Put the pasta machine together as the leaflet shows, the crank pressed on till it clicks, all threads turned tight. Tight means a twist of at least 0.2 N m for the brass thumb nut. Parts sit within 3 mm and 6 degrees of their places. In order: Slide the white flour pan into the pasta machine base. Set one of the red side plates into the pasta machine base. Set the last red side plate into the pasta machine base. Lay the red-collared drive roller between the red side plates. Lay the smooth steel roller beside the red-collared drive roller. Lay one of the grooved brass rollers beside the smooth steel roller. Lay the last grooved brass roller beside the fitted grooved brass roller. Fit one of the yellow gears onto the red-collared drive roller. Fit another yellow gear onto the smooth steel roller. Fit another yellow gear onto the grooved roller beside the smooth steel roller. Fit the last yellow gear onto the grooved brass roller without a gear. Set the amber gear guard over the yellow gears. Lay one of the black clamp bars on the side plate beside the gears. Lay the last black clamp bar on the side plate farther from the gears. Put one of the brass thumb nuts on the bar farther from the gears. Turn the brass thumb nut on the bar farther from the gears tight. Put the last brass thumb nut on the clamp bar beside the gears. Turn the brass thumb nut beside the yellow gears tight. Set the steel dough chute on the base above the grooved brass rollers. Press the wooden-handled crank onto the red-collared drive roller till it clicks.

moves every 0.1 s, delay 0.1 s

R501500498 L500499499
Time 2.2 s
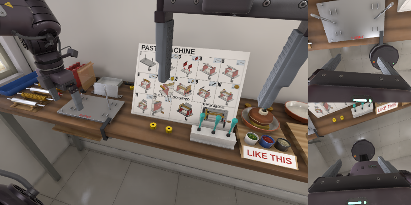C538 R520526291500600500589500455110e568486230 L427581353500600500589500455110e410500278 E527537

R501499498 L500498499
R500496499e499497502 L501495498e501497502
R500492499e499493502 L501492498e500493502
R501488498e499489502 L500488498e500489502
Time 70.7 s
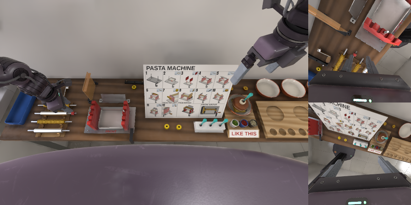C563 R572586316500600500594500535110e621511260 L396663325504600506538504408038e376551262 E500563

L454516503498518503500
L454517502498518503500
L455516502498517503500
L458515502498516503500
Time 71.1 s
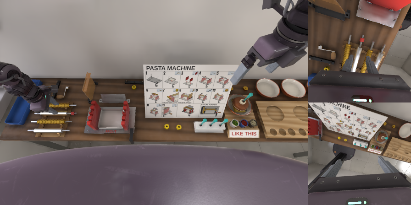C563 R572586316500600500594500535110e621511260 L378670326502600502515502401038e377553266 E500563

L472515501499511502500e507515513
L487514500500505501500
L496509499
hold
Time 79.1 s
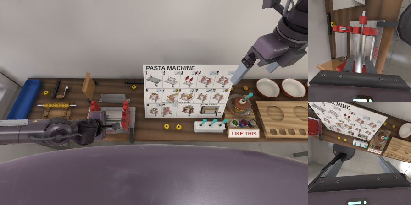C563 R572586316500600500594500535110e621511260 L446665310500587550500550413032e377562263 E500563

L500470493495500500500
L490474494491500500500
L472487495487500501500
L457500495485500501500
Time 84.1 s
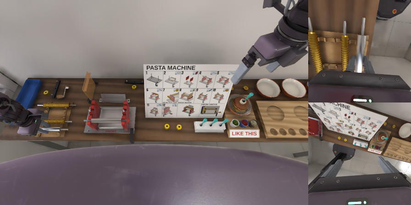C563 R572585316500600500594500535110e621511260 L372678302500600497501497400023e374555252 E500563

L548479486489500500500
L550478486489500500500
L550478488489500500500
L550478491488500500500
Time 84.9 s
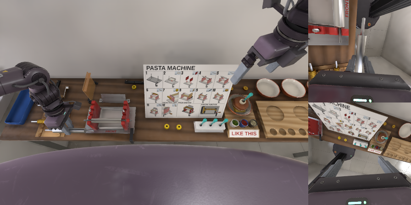C563 R572586316500600500594500535110e621511261 L414660298500593464500464407023e382555275 E500563

L544479522488500500500e541486557
L543479523489500500500e547482554
L542479524489500500500e554482549
L542480524489500500500e561483544
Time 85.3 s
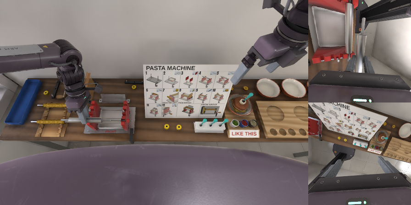C563 R572586315500600500594500535110e621511260 L433651308500585448500448415023e401547298 E500563

L536494519489500500500e565494537
L523517512490501500500e563512529
L511531504492501499500
L503529500
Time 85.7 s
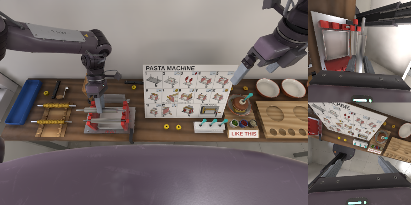C563 R572586315500600500594500535110e620511260 L446653316499575434500434425023e426550310 E500563

L499519498
L498508497
hold
hold
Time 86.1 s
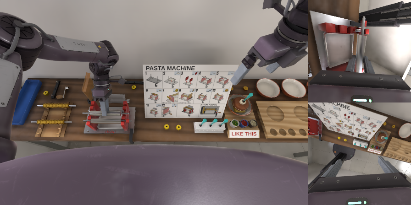C563 R572586315500600500594500535110e621511259 L446660316500575433500433425023e428555310 E500563

hold
hold
hold
L498499498
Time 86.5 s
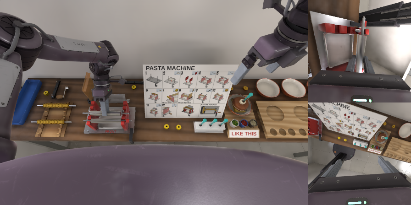C563 R572586315500600500594500535110e621511260 L446660316500575433500433425023e428555310 E500563

L498499497
hold
hold
hold
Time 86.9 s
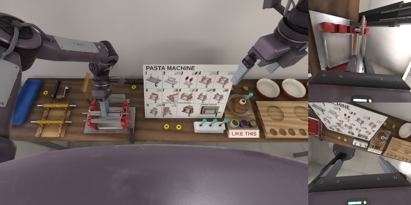C563 R572586315500600500594500535110e621511260 L446660316500575433500433425023e428555310 E500563

L499500499
L499502499
L499503498500499500500
L499504498
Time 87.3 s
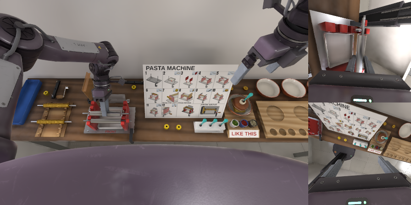C563 R572586315500600500594500535110e621511260 L446661316500574433500433426023e428555310 E500563

L499505499
L499505498
L500504498
L500504499
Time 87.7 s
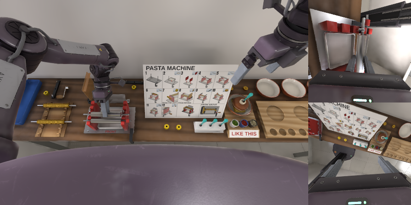C563 R572586315500600500594500535110e621511260 L446664316501574433500433426023e429557310 E500563

L499504499
L499505498
L499505498
hold
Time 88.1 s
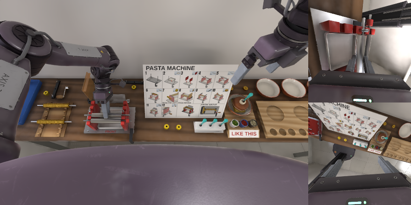C563 R572586315500600500594500535110e621511260 L446667316501574433500433426023e430560310 E500563

hold
hold
L499500498500500500510
L499500498500500500509
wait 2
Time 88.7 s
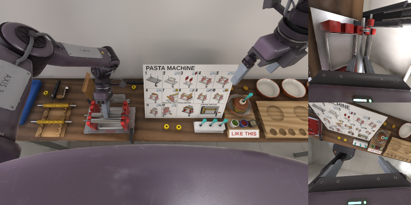C563 R572586315500600500594500535110e621511260 L446667316500574433500433426031e430560310 E500563

hold
hold
L500496500
L500490502
L499484504
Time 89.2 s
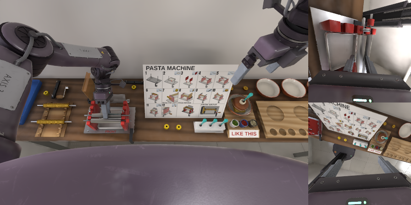C563 R572586315500600500594500535110e621511260 L446666316500574433501433426032e431560310 E500563

L499481504
L500481503
L500483500
L499488498
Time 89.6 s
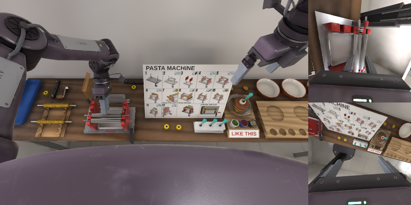C563 R572586315500600500594500535110e621511260 L446658318500575433500433425032e429553311 E500563

hold
hold
hold
B503500500
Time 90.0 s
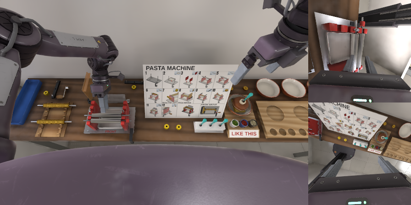C563 R572586315500600500594500535110e621511260 L446656318500574433500433426032e429552311 E500563

B511501500
B521501500
L499500502 B527501500
B524501500
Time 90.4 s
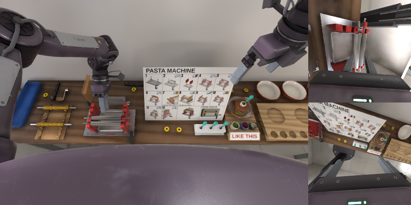C563 R572586317500600500594500535110e620511262 L446656320500575433501433425032e430553313 E500563

B515501500
hold
hold
hold
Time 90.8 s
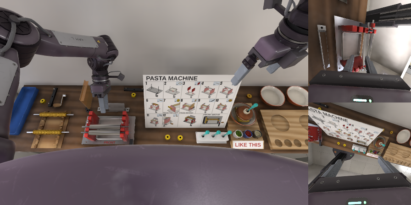C564 R572586314500600500594500535110e621511257 L446656317500574433501433426032e428552308 E500563

hold
L499502502
hold
hold
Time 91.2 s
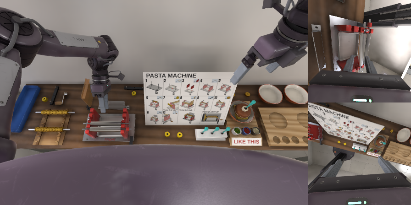C563 R572586316500600500594500535110e620511261 L446656319500574433500433426032e429553311 E500563

hold
hold
hold
R499499498 L500489498500500500506
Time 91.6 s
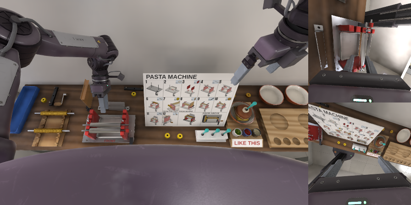C563 R572586315500600500594500535110e621511260 L446656318500574433501433426032e428552311 E500563

L497482499501500500500
L483486497504500500500e479481494
L469494493508500500500e464480487
L460503489510500500500
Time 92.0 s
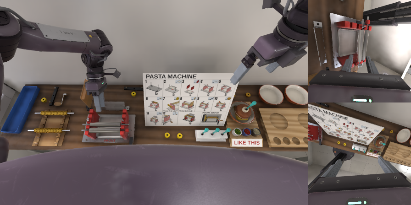C563 R571586316500600500594500535110e620511259 L439650317500579438501438421038e418544307 E500563

L455511488512500499500
L454515489512500499500e453505472
L455515490512500500500e456508469
L455515491512500500500e460511465
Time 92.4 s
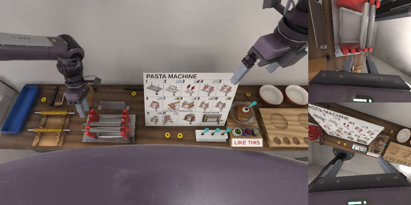C563 R572586316500600500594500535110e621511260 L420656313501588453500453412038e397544295 E500563

R501500499 L455515491512501500500e461513462
L455515490512501500500e466514459
L456514490513500500500e469514457
L455514490513500501500e475511455
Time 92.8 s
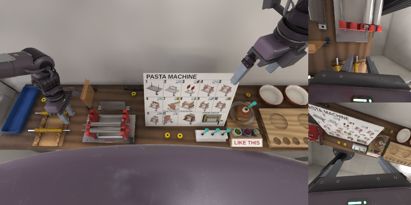C563 R572586316500600500594500535110e621511260 L400664309501596471499471404038e381550275 E500563

L455514490512500500500e481509457
L456513491512500500500e485506461
L456513491512500501500
L458513492512500500500
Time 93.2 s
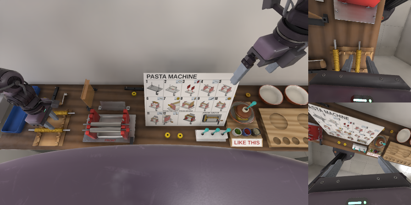C563 R572586316500600500594500535110e621511261 L380670306500599489500489401038e374553257 E500563

L462512492511500500500
L475513494508500500500
L489513497
L497507499
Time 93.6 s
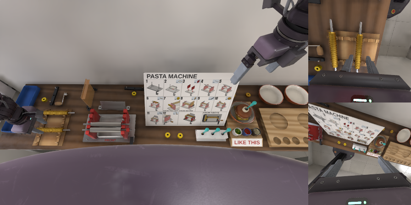C563 R572586316500600500594500535110e621511261 L368676303501600500500500400038e373553251 E500563

L501501500
L501499499501500501500
hold
L501499498500500500500
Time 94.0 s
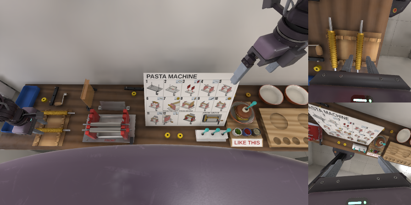C563 R572586316500600500594500535110e621511260 L367677303500600501499501400038e373553250 E500563

hold
L501500499
L502508500
L502516500
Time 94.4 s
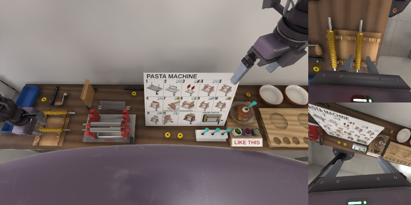C563 R572586316500600500594500535110e621511261 L368678303500600500499500400038e373554252 E500563

L502517500500499500500
L502515500
L501512499
L500509498
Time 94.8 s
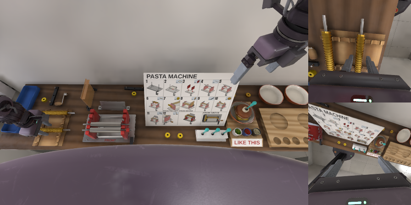C563 R572586316500600500594500535110e621511260 L368686303500600500500500400038e375557257 E500563

L501505499
hold
hold
L501499499500500500462
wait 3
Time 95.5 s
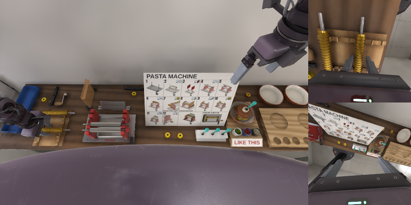C563 R572586316500600500594500535110e621511260 L368687303500600500500500400038e375558258 E500563

hold
hold
hold
hold
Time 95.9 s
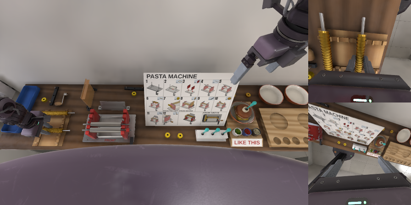C563 R572586316500600500594500535110e621511260 L368687303500600500500500400023e375558258 E500563

L501497499
L501491499
L501482499
L501476499
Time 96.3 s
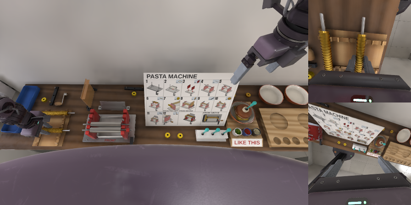C563 R572586316500600500594500535110e621511260 L368686303500600500500500400023e375557257 E500563

L501471499
L502462500
L505455501
L516459507496500500500
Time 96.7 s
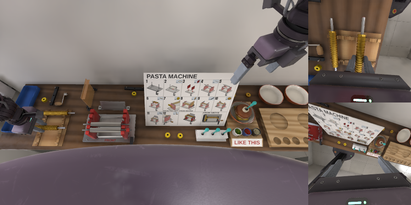C563 R572586316500600500594500535110e621511260 L368671304500600500500500400023e372552245 E500563

L528468513492500500500
L538481520489500500500
L544491523487500500500
L546496523487500500500
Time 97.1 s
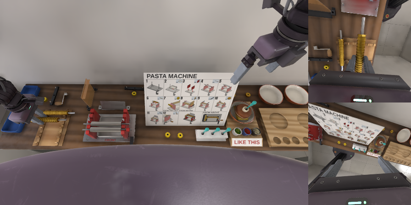C563 R572586316500600500594500535110e621511261 L381659311500599488500488401023e375552260 E500563

L545496520488500500500e524503558
L546495516488500500500e530498557
L548494511488500500500e535496555
L550494505487500500500e540494551
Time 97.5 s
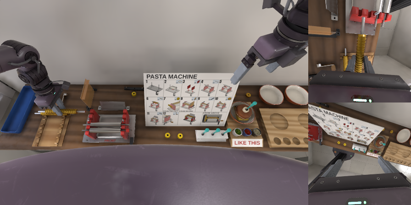C563 R572586315500600500594500535110e621511260 L401658319501595469500469405023e387552283 E500563

L550494500487500500500e541496545
L549494494488501500500e538498537
L549494487488501500500e538497530
L548494483488500500500e538498526
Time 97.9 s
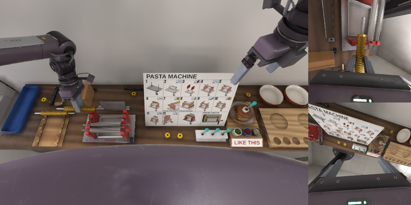C563 R572586315500600500594500535110e621511260 L423656318500587451500451413023e403549299 E500563

L548495482488500500500e540501524
L545499483488500500500e543505521
L539503486490500500500e540508518
L523511491494500500500e529512510
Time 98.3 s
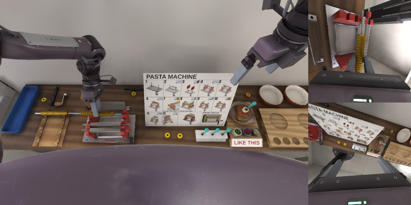C563 R572586315500600500594500535110e621511260 L443655312500577436500436423023e420551308 E500563

L506517496e517514504
L499511498
hold
hold
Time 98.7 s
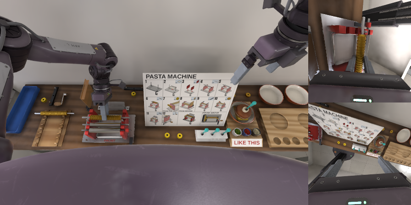C563 R572586315500600500594500535110e621511260 L447660310500574433500433426023e423554309 E500563

L499499499
hold
L499501499
L499503500
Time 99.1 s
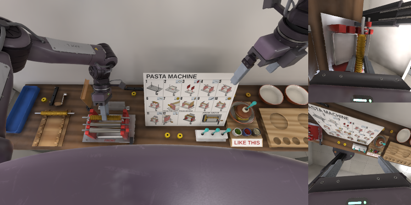C563 R572586315500600500594500535110e621511260 L447660311500574433500433426023e423555309 E500563

L499504500
L499504499
L499503499500499499500
L499503499
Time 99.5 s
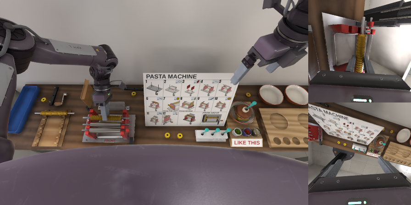C563 R572586315500600500594500535110e621511260 L447662311500574433500433426023e424556309 E500563

L499504499500500500500
L499504498
L499503498
L499504499
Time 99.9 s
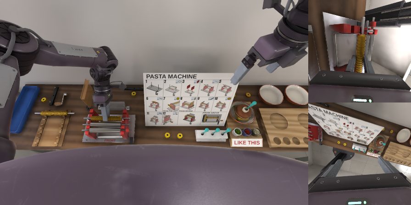C563 R572586315500600500594500535110e621511260 L447664311500574433500433426023e425558309 E500563

L499504499
L500503498
L500501498
hold
